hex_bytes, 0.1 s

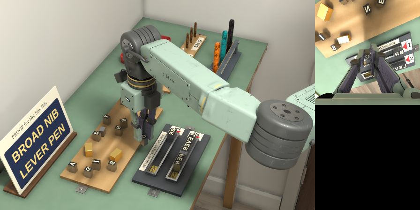R -30 809 921, -1 100 0, 73 1 68, 12. Base. Camera 1685, 1 62 79, 100 -1 0

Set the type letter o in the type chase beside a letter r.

78C8918177FB80269CEBB800800800
